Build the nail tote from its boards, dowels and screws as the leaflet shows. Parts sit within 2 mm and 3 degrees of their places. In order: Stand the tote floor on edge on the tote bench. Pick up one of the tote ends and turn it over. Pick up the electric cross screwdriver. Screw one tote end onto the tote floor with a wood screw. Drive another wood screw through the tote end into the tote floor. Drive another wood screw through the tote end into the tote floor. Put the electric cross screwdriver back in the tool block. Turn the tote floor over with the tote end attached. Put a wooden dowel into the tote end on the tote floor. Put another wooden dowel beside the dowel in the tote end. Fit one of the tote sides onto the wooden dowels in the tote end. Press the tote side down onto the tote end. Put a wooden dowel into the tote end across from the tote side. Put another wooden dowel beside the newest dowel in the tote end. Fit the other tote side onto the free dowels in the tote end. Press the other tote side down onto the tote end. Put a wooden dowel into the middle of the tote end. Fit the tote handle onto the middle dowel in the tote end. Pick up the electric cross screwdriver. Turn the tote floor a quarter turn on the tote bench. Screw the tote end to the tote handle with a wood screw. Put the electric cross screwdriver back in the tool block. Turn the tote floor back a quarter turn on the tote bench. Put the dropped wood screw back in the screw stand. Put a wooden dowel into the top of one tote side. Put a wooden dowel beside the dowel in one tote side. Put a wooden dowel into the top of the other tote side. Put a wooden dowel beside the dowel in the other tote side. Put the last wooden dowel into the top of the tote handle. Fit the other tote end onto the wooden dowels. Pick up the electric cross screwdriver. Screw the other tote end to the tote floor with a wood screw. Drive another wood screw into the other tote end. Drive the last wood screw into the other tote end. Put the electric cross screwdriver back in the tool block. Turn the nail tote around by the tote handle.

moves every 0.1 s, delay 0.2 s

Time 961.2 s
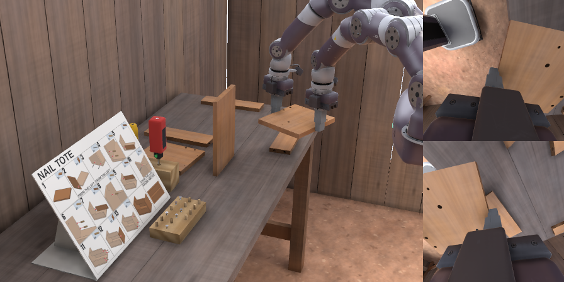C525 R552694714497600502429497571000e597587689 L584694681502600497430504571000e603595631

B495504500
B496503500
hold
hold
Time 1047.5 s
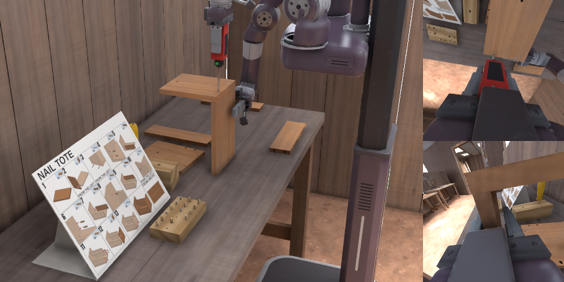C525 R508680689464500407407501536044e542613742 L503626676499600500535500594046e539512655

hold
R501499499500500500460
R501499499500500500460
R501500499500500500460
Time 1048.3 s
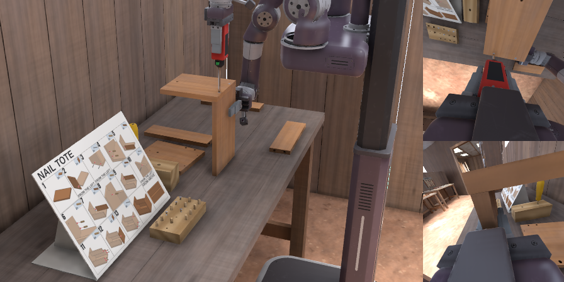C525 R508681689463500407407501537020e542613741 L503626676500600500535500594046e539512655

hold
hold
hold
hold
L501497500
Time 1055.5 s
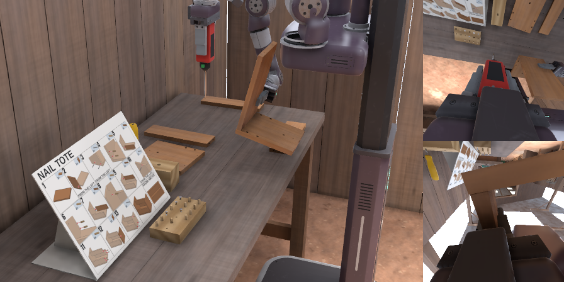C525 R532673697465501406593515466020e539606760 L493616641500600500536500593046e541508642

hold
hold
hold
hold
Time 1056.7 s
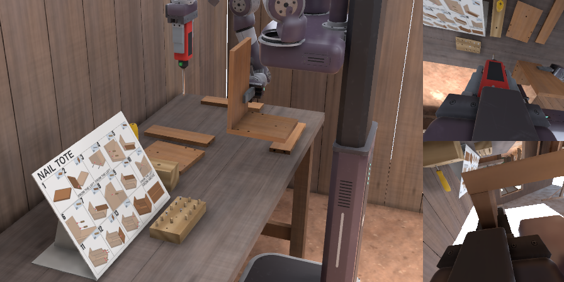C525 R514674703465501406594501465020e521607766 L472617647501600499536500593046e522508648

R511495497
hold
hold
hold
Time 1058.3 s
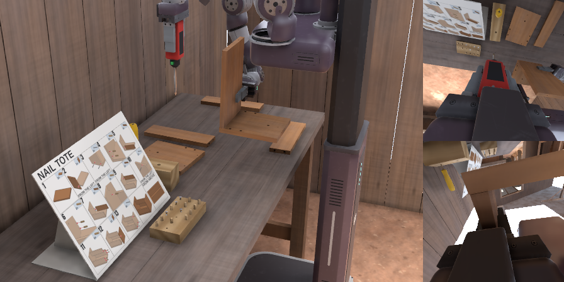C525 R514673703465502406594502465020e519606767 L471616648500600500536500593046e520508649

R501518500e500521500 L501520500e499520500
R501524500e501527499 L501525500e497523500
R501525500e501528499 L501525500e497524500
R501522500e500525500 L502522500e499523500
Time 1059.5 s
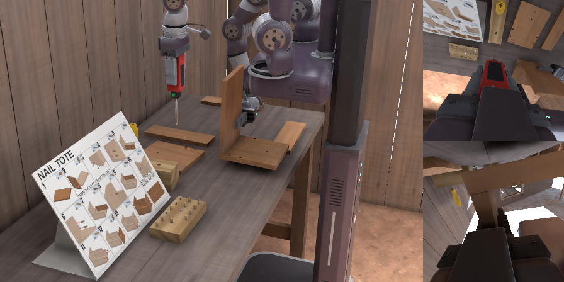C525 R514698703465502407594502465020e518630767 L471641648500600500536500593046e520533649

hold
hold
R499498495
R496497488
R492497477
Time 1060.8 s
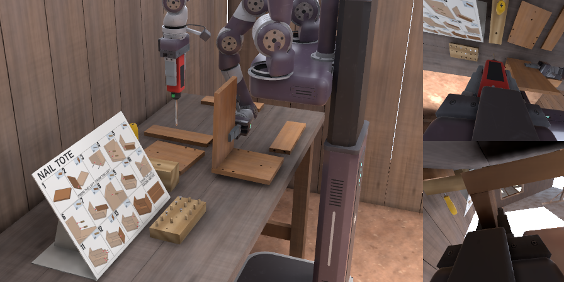C525 R508704686465501406594502465020e513637743 L471641648500600500536500593046e520533649

R501500500
hold
hold
hold
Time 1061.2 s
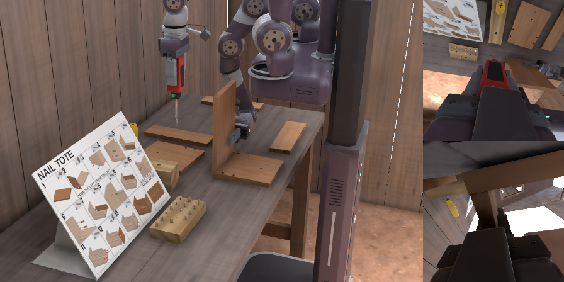C525 R508705687465501406594501465020e513638743 L471641648500600500536500593046e520533649

R501500500
R501502500
R501504500
R501504500
R501498500500500500500
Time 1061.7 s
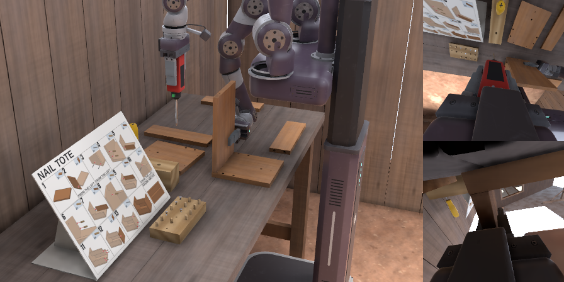C525 R508706687465501406594500465020e513639743 L471641648500600500536500593046e520533649

R501498500500500501500
hold
hold
hold
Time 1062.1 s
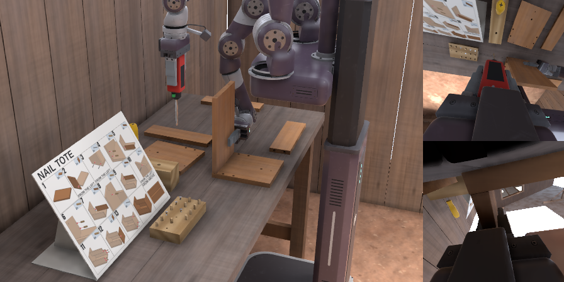C525 R507706687465501406594500465020e513639743 L471641648500600500536500593046e520533649

hold
R501498500500500500500
hold
hold
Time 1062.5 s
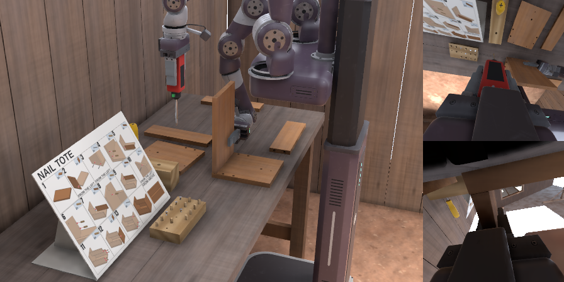C525 R507706687465501406594500465020e513639743 L471641648500600500536500593046e520533649

hold
R502498501500500501500 L499503502
R502500501501500502515 L495510503500499500500
L489519505
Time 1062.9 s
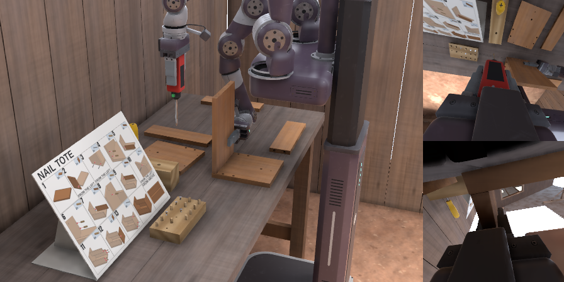C525 R508706687465501406594500465020e513639743 L471641648500600500536500593046e519533649

R502501503501500501524 L485527506500498501500
R505501511 L481533507
R509501520 L480536508501498501500
R512500529 L482536508501498501500
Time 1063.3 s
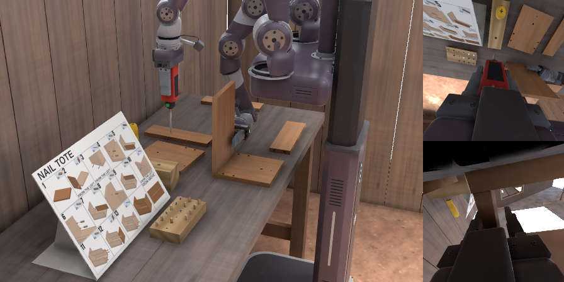C525 R508706688465501406594501465049e514639746 L465653650500600500534500594046e506539650

R515499535 L484533507500498501500
R516499538 L489528506500498501500
R516499535 L492522504
R512499526 L497514502
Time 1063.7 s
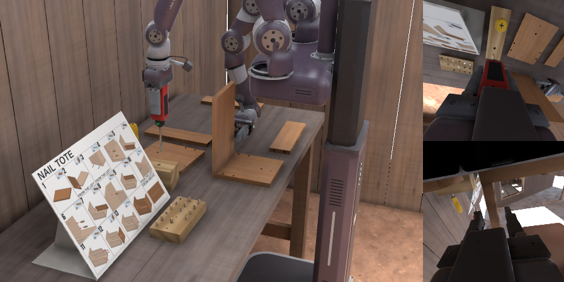C525 R513706702464501407593502464049e520639765 L457668653500600500531500595046e492549651

R508500516 L500508500
R504500507
R502499502
hold
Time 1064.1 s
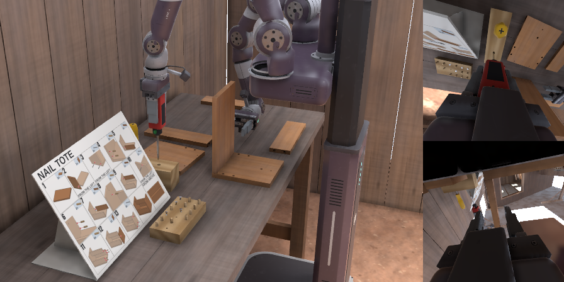C525 R516706710465501406594502465049e525639775 L456673653499600500531500595046e489553652

hold
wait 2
L501502501
L502505501
L502508501
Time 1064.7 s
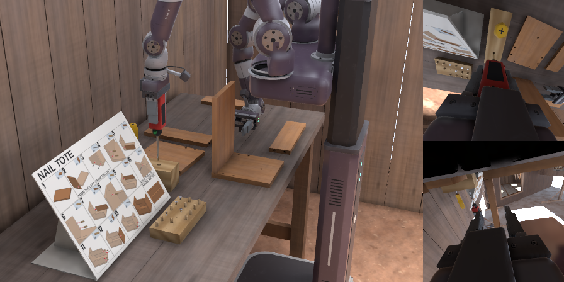C525 R516706710465501406594502465049e525639775 L456673653499600500531500595046e488553652

L501509500
L501508500
L502506500
L501503500
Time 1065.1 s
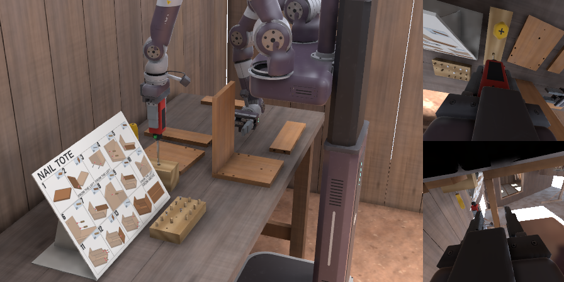C525 R516706710465501406594502465049e525639775 L456677654500600500531500595046e486556652

hold
hold
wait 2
L501508500
L501518500
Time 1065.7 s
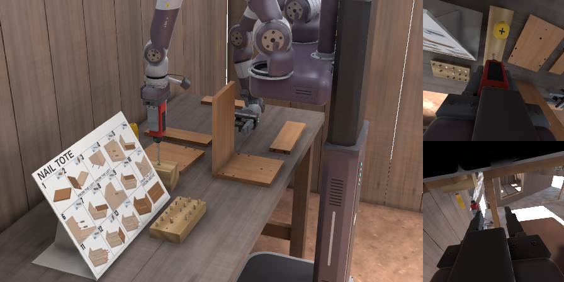C525 R516706710465501406594502465049e525639775 L456679654499600500531500595046e485557652

L501530500500500501500
L501541499
L495497499500500499500
hold
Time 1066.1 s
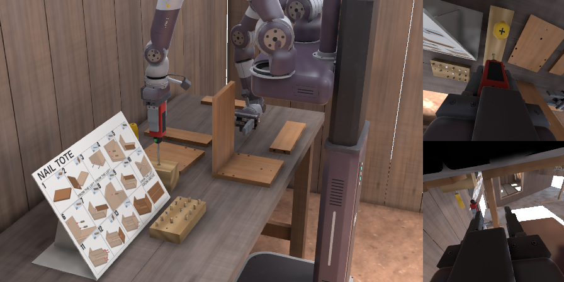C525 R517706710465500406594502465049e525639775 L457682654499600500531501595046e483560652

L500489500
hold
hold
hold
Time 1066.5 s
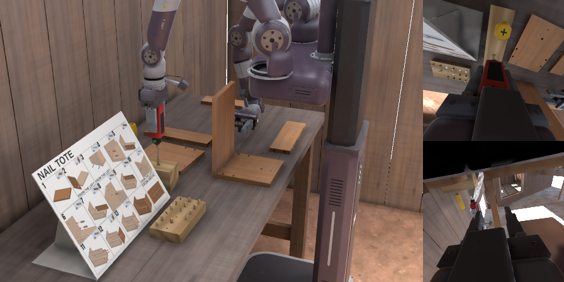C525 R516706710465501406594502465049e525639775 L456680653500600500531500595046e484558652

hold
L501497499
L502497499
hold
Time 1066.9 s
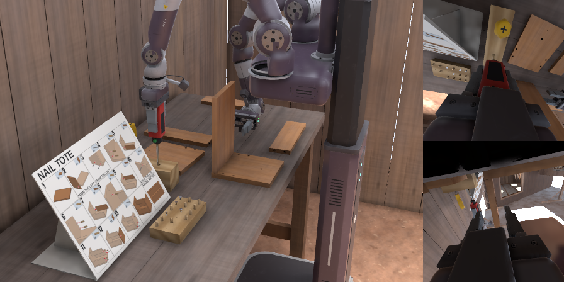C525 R516706710465501406594501465049e525639775 L456680653501600500531500595046e484558652

L501498500500500501500
L501498500
hold
hold
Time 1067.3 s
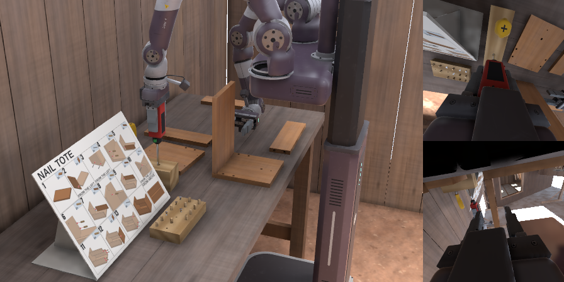C525 R516706710465501406594502465049e525639775 L456679653500600500531500595046e484558652

L501500500
L501502500
L501503500
L501502500
L501501500
hold
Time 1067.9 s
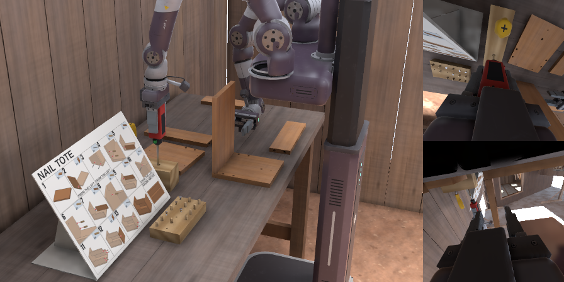C525 R516706710465501406594502465049e525639775 L456681653500600500531500595046e484559652

hold
hold
L501506500
L501515500
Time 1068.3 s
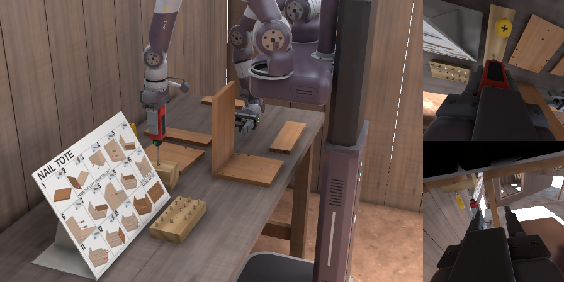C525 R516706710465501406594502465049e525639775 L456681653500600500531500595046e483559652

L500521500500500501500
L500521500
L500515500
L500508500
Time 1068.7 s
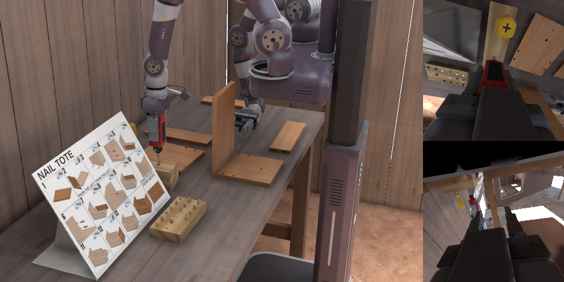C525 R516706710465501406594502465049e525639775 L456690653500600500531500595046e479566652

hold
hold
hold
L501499500501500501518
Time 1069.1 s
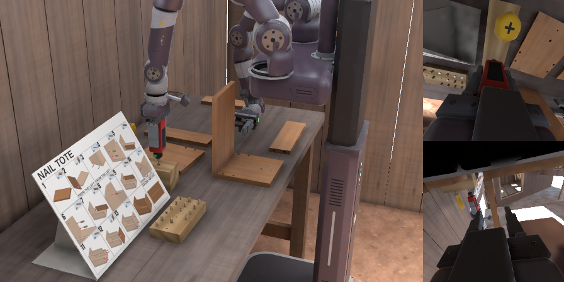C525 R516706710465501406594502465049e525639775 L456692653500600500531500595046e478568652

hold
L501499500500500501500
hold
R502498501 L501496500
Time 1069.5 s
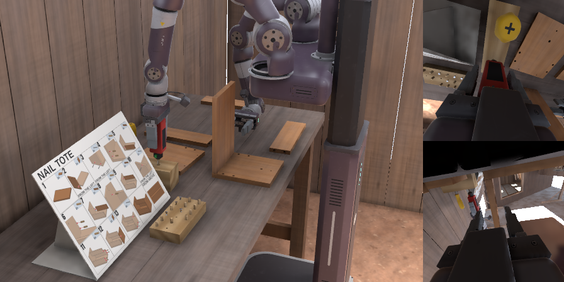C525 R516706710465501406594502465049e525639775 L456692653499600500531500595064e478568652

R503496502 L501488499
R503494502 L501474499
R503493503 L502458500
R505490504 L502451500
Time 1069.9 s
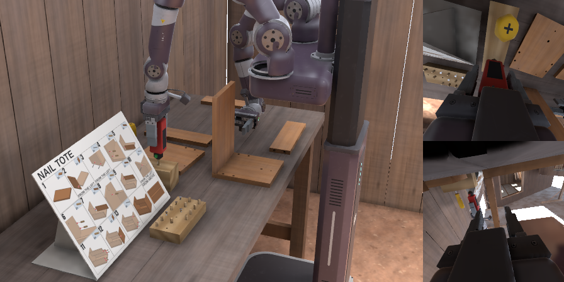C525 R517705711465501406594502465049e526638776 L456687653499600500531500595064e481563652

R507487507 L502454500
R508484509 L502466500
R507482509 L501482500
R508481509 L500493500
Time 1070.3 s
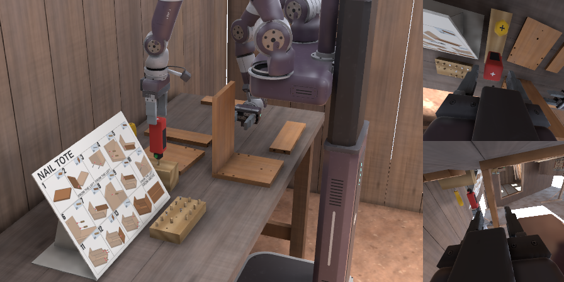C525 R519700714465501406594502465049e528633780 L456669653498600500531500595064e491550652

R509480510 L500498499
R509479511 L505499495500500501496
R510478511 L511499489500501504500
R510477511 L517502479499502507490
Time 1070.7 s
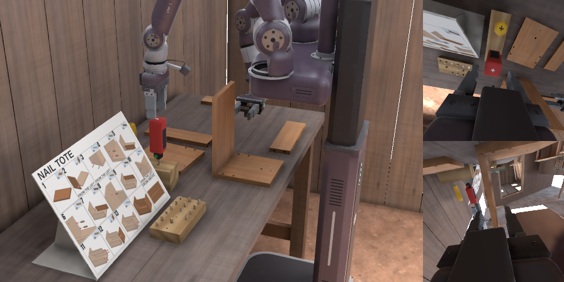C525 R522692718465501406594502465049e532625787 L456668653498600500531500595060e492549651

R510478511 L521508467498503510500
R509479511 L518515458497503512489
R508480510 L509521456495502512500
R508481509 L501526457495502511490
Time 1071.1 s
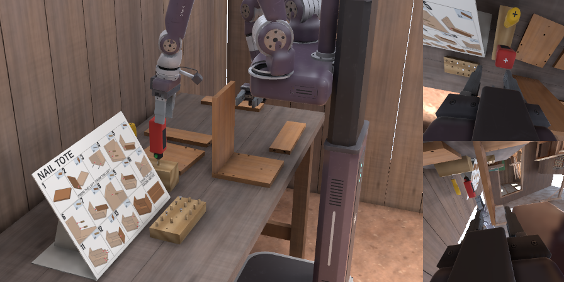C525 R526683723465501406594502465049e537616793 L464671641485599498534507594039e496548645

R508482509 L493533456497502511500
R507483509 L488539458500501510494
R507483508 L484543464507501508500
R507483507 L482543468512502507500
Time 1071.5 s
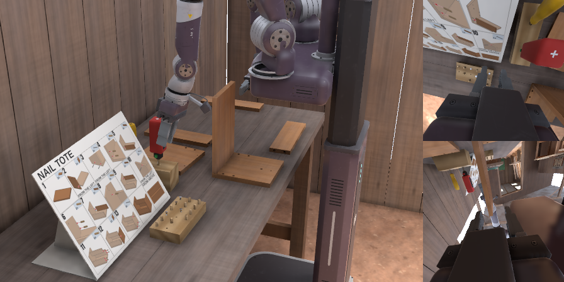C525 R529676728465501406594502465049e542608797 L462685624470595496534514593023e491561631

R506487506 L483537466513502506500
R504491504 L485528464510501505500
R503493503 L489516469506501504500
R503494503 L493508478503500503500
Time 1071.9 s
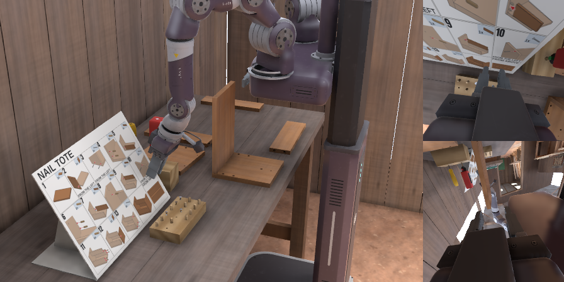C525 R531670730465501406594502465049e546603799 L455700611463592513536501593023e484578609

L497502489
R502499502
L501499500
hold
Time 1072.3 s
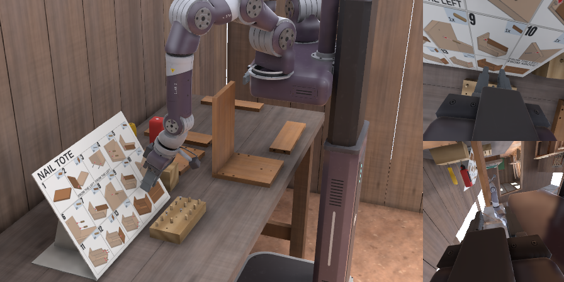C525 R531669731465501406594502465049e546602800 L453702605460590516536500593023e485581604

B499500500
B490501500
B476502500
B460503501
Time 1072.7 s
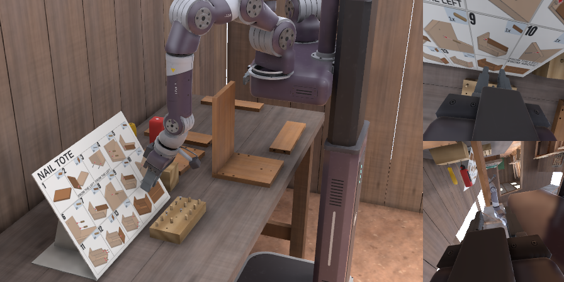C525 R532669731465500406594501465049e548602799 L453703605461591515536500593023e486581603

B449503501
B443504501
B444504501
B451504501
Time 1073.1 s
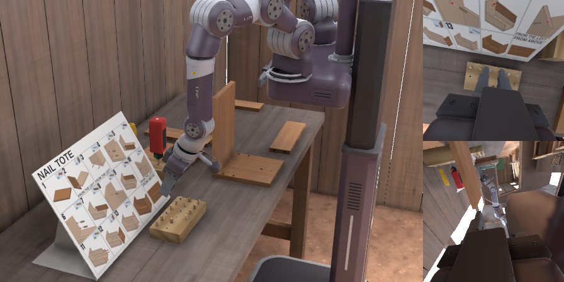C525 R551669722465500406594502465049e566602791 L473702596460590515536500593023e505581594

B463503501
B478501500
hold
hold
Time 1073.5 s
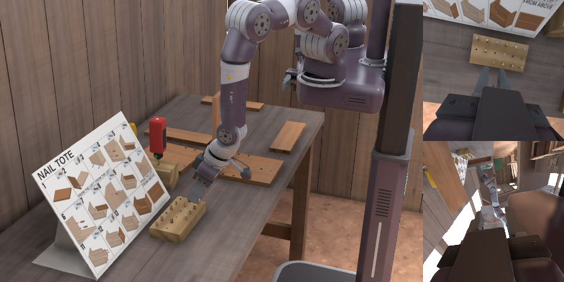C525 R566669715465501406594502465049e580602784 L488702589460590516536500593023e519581588

hold
hold
hold
hold
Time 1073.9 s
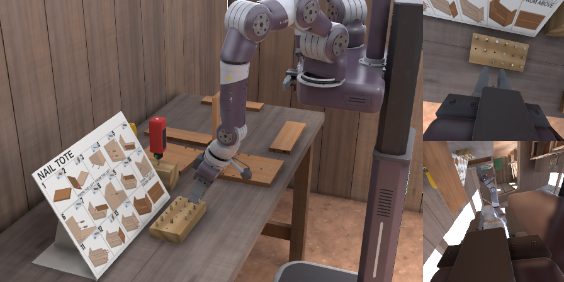C525 R564669716465500406594501465049e580602784 L486703590460591515536500593023e519581588

hold
hold
L495503502
L491508504
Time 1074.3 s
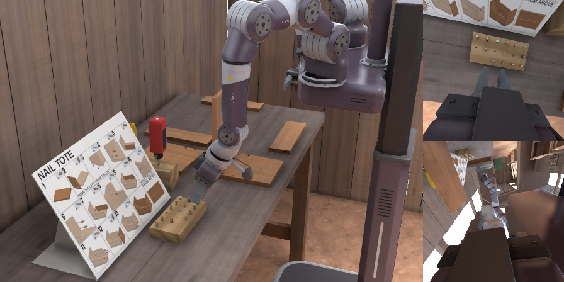C525 R565669715465500406594502465049e580602784 L487702589460590515536500593023e519581588

L487516506
L485521507
L488520505
L493514503
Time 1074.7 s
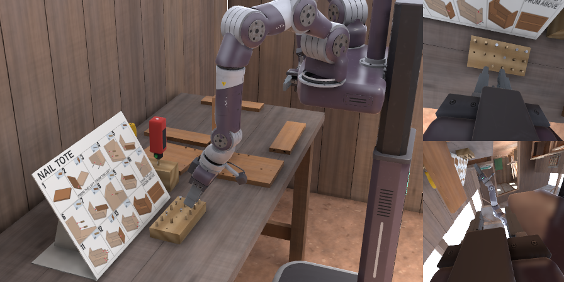C525 R565669715465501406594502465049e580602784 L482709591460591515536500593023e515588590

L498507501499500500500
hold
hold
hold
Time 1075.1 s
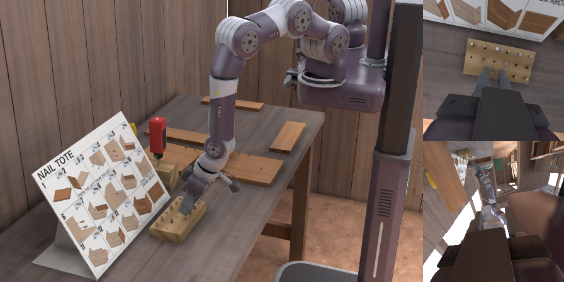C525 R565669715465501406594502465049e580602784 L480713592461591515536500593023e513592591

hold
L500502500
L500506500501501500500
L500509500
L500510500
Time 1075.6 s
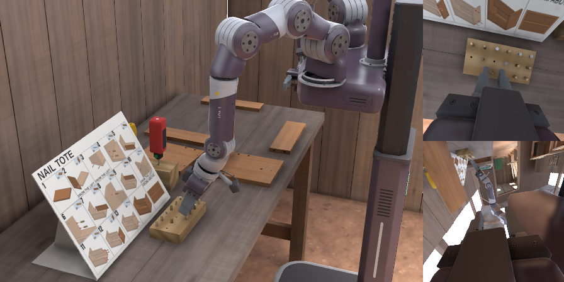C525 R565669715465500406594502465049e580602784 L480714592461591515536500593023e513593590

L501509500
L501505500
L501502500
hold
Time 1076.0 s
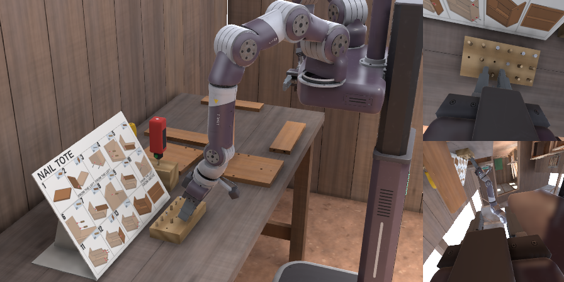C525 R565669715465501406594502465049e580602784 L480718592461591516537499593023e512597590

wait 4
L500498500
hold
hold
hold
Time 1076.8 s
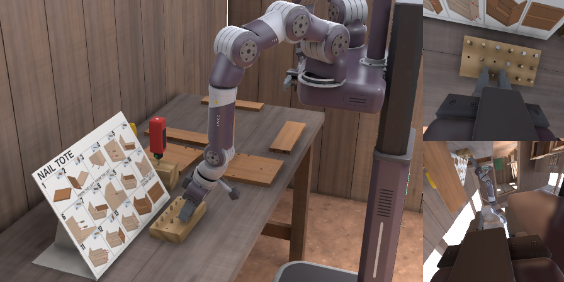C525 R565669715465500406594502465049e580602784 L479718592461591516537500593023e512597590

L501499501500500500477
hold
L501499500
hold
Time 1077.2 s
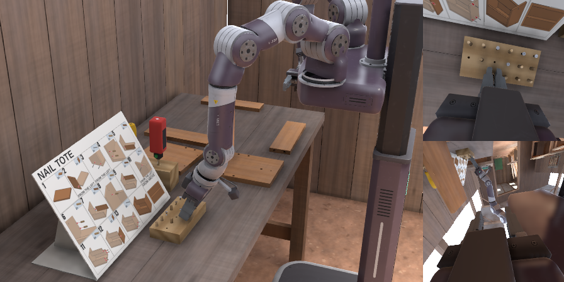C525 R565669715465500406594502465049e580602784 L479718592461591516537500593006e512597590

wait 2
L501496500
L501491501
L502483503
L504478508
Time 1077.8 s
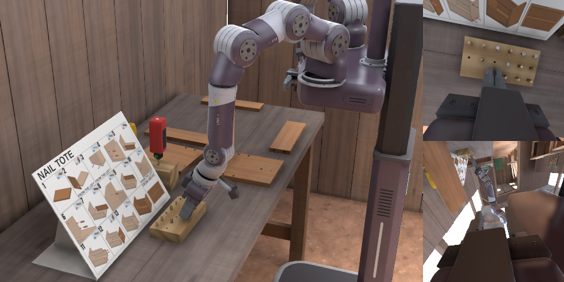C525 R565669715465500406594502465049e580602784 L479717592461591516537500593006e512596590

L509477520
L514480533500500500500
L519487544
L522493552
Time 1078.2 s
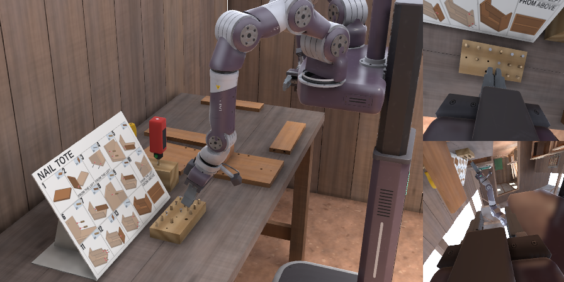C525 R565669715465500406594502465049e580602784 L482708600461591515536500593006e513586596

L525496557501500501500
L526497557
L526499557
L526500557501500500500
